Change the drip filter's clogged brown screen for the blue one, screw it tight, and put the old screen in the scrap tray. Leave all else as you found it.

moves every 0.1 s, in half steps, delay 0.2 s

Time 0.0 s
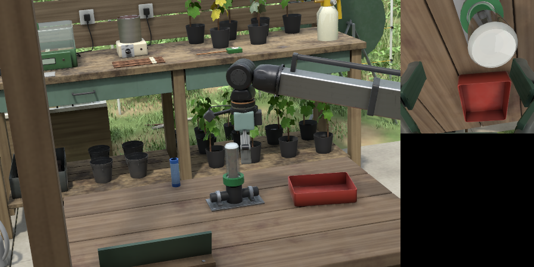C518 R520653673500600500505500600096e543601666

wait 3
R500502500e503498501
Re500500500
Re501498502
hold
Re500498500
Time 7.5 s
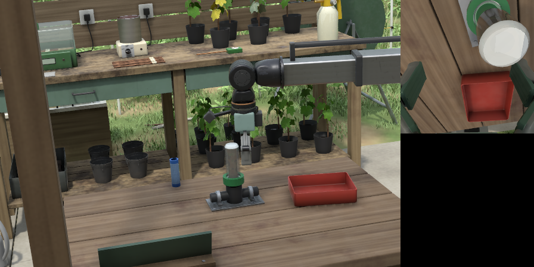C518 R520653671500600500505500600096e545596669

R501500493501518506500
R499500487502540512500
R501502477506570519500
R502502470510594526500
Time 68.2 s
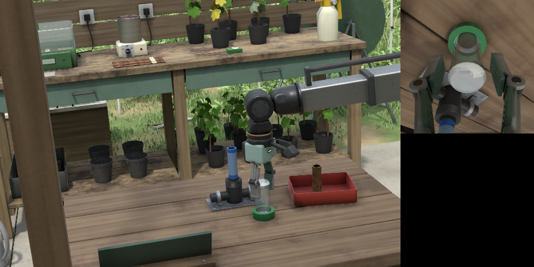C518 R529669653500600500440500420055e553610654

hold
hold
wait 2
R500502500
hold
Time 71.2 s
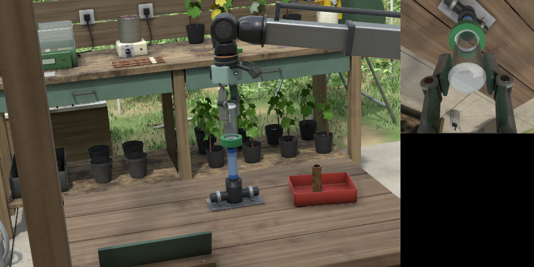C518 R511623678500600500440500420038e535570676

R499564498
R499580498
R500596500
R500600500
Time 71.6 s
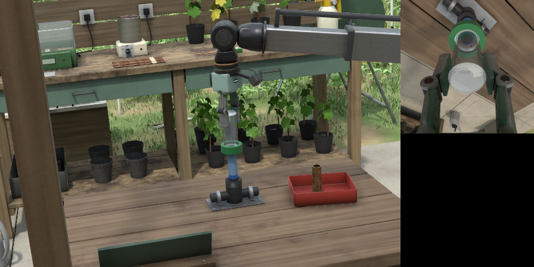C518 R511630678500600500440500420038e535574676

R500592500
R500572500
R502544499
hold
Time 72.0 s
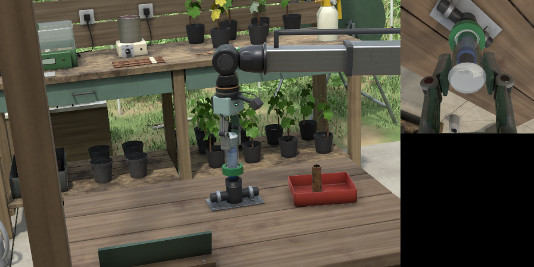C518 R511646678500600500440500420038e535588676

hold
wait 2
R499502503
R499506503
R499510503
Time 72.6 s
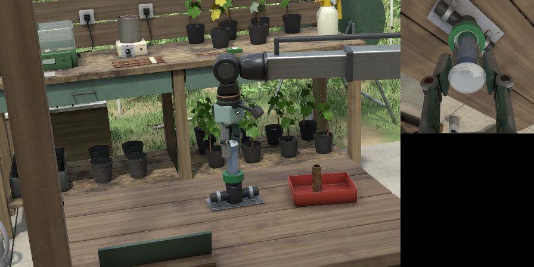C518 R511650678500600500440500420038e536593676

R500512500
hold
hold
hold
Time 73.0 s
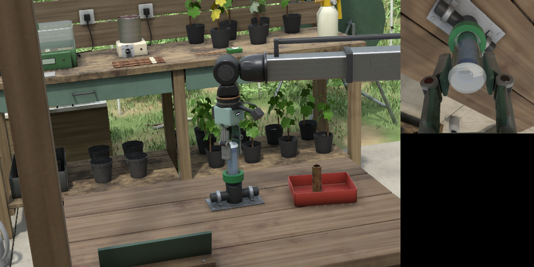C518 R511651679500600500440500420038e535594676

hold
R500502500500500500534
hold
hold
R500500500
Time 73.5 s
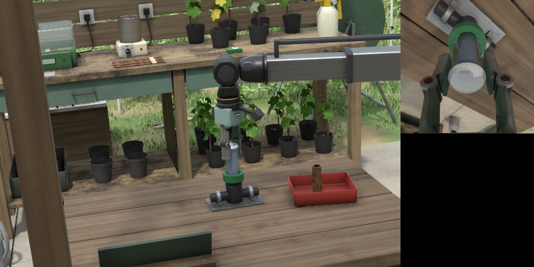C518 R511652678500600500440500420039e536595676

hold
hold
R500508500494502494500
R500520500485506481500
R499538503474510469500
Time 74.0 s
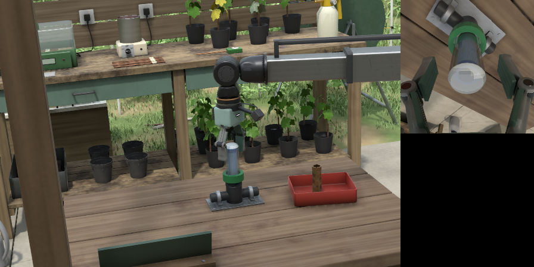C518 R511652678500600500440500420072e536595676

R497550504464512456500
R497556504457514451500
R496556502456514449500
R498554501459512454500
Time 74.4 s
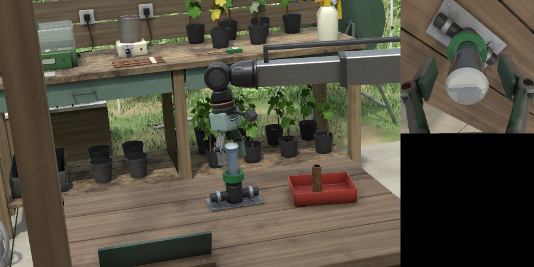C518 R511657679514598488436500423072e528600682

R498544501465508462500
R498532501474504473500
hold
R501508502494502494460
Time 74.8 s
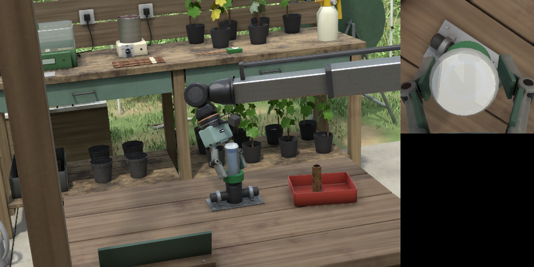C518 R510666679537586465431500428072e514614695

R502502499499500498460
R500500500500500500460
R500500500500500500460
R500500500500500500460
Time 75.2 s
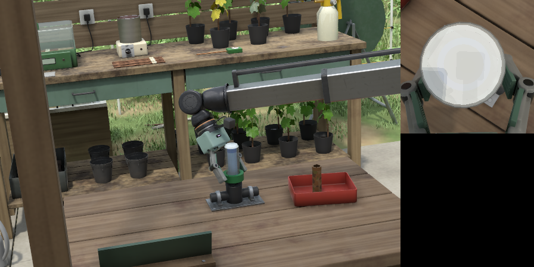C518 R510668679542581459430500428072e511619698

R500500500500500500490
R500500500500500500490
R500500500500500500490
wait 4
R500502500500526500500
R500504500500554500500
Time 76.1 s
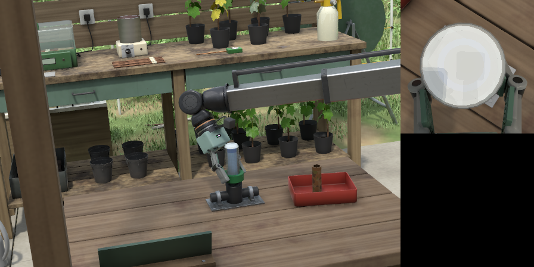C518 R510668679542581459430500428057e511619698

R503504501500590500500
R503504501500616500500
R503504501500632500500
R503504501500640500500
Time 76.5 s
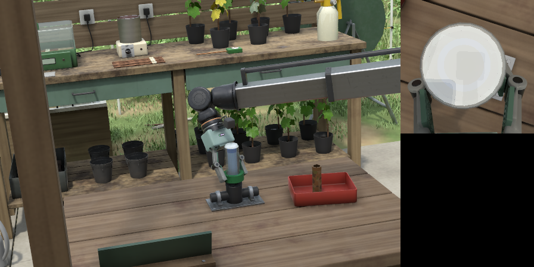C518 R510668679527581448411500454057e517619702

R502504499500642500500
R504504498500644500500
R504504498500644500500
R504504498500640500500
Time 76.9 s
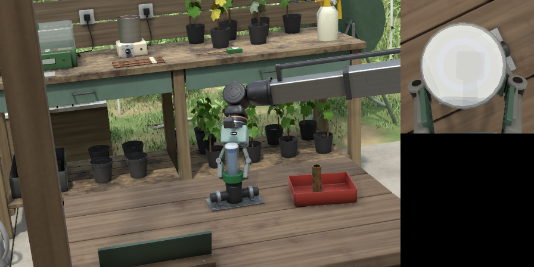C518 R511668679482581444405500530057e541619706

R503504496500630500500
R501504497500618500500
R501504497500610500500
R501504497500604500500
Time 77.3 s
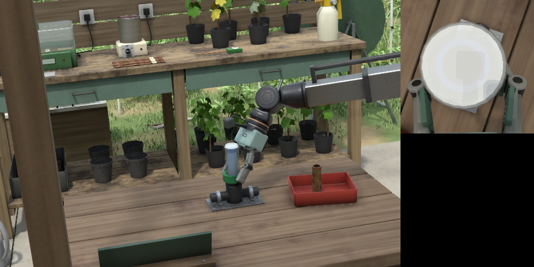C518 R511668679448581473453500588057e563618692

R501504497500600500500
R500504496500598500500
R500504496500600500500
R500504496500600500500
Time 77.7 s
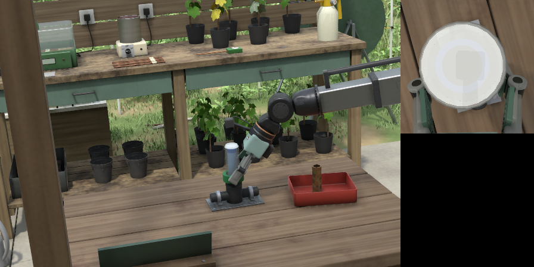C518 R511668678442581506511500599057e569618675

R498504496500610500500
R498504496500622500500
R498504496500634500500
R496504497500640500500
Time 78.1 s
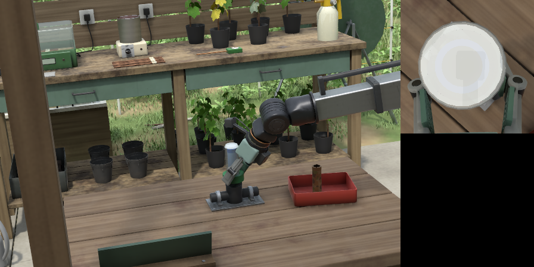C518 R511668678455581537564500577057e563618659

R497504499500642500500
R497504499500644500500
R497504499500644500500
R497504499500644500500
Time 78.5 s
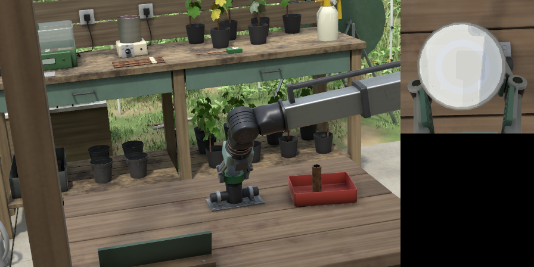C518 R511668678494581558600500510057e542619647

R497502499500630500500
R497502499502610499500
R498502501502576499500
R497502499500544500515
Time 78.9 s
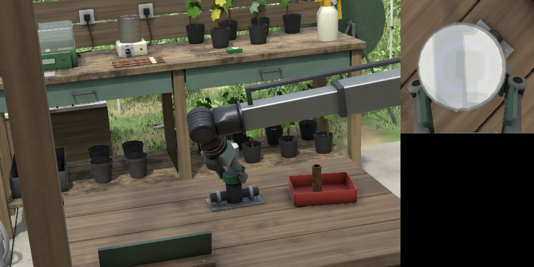C518 R510668678536581546578500437057e517619652

hold
hold
hold
hold
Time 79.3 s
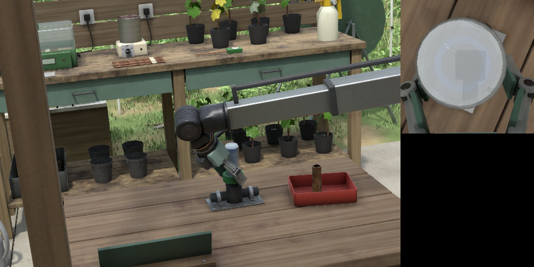C518 R510669678547581535559500419072e508620658

hold
R502500499500474500500
R502500499500446500500
R504500498500410500500
R504498500502384499500
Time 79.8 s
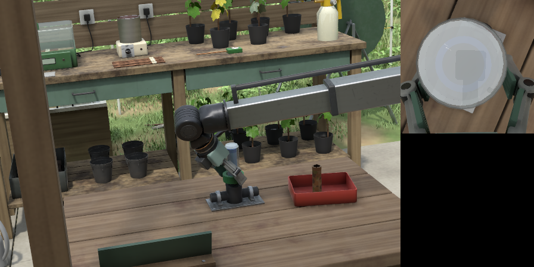C518 R510669678546581536561500421072e509620658

R504498500502368499500
R504498498502360499500
R503500501500358500500
R502500499500358500500
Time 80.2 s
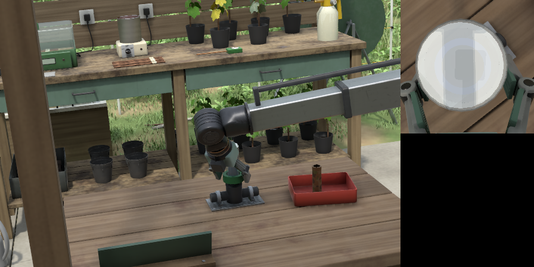C518 R511669678519581555594500467072e524619648

R503498501501358502500
R504498500501362502500
R503498501502372504500
R502498504499384503500
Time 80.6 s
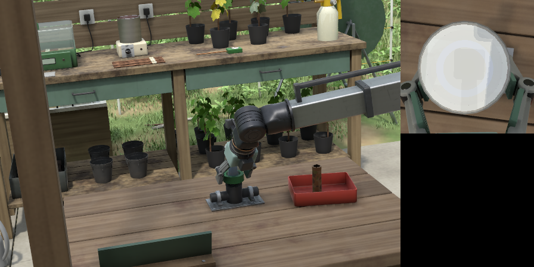C518 R511669678475582552590499544072e550619650

R501498502499392503500
R500498504499398503500
R500498504499400503500
R500498504501400502500
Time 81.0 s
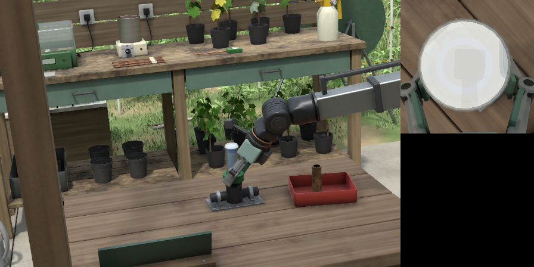C518 R511669678449582528548500588072e566619664

R499498503501398502500
R498498501499396503500
R496498502499388503500
R496498502498376501500
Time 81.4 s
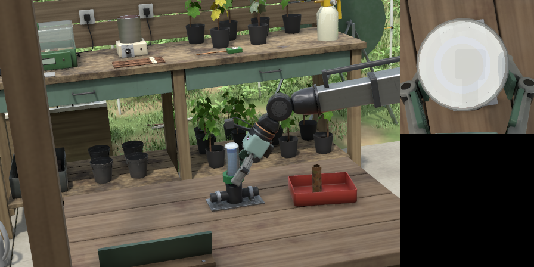C518 R512669679442581496494500600072e569619680

R496498502498366501500
R496498502498360501500
R497498499498356501500
R498498501498356501500
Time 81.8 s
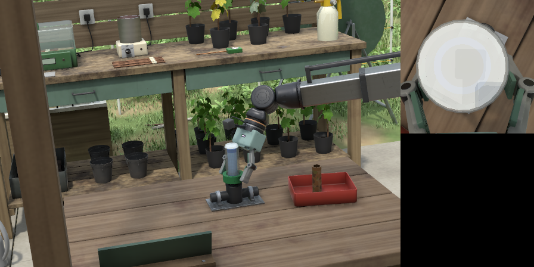C518 R511669679460582459429500570072e558619697

R497498499497356499500
R497498499499356498500
R497500499499368498500
R497500499501388497500
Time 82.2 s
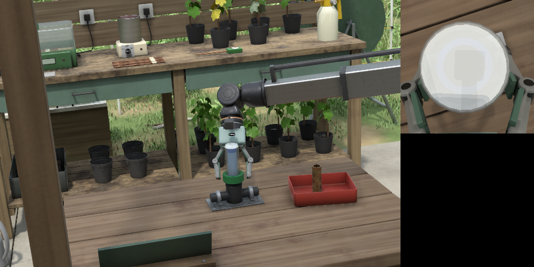C518 R511669679495581442400499507072e534619706

R497498499501418497500
hold
R500498500500478500460
R500500500500492500460
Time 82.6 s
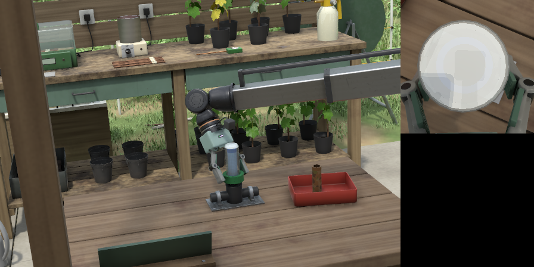C518 R510669679537581454423500437072e514620700

R500500500500498500460
R500500500500500500460
R500502500500500500460
R500502500500500500490
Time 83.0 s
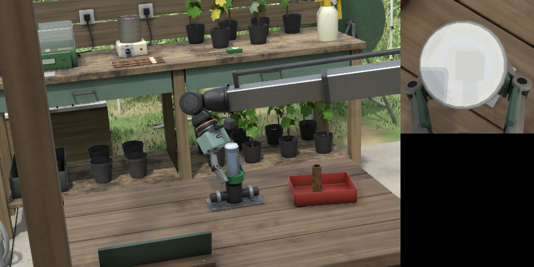C518 R510668679542581458429500429058e511619698

R500502500500514500490
R500502500500538500490
R502502499500572500500
R503502501500604500500
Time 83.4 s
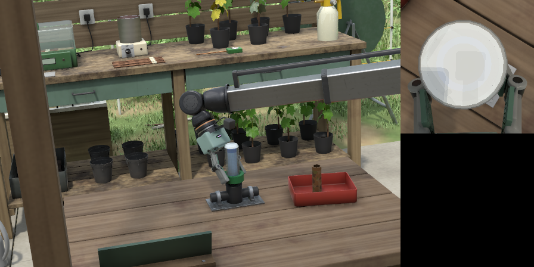C518 R510668679541581458428500430057e511620698

R503502501500626500500
R503502501500638500500
R504502498500642500500
R504502498500644500500
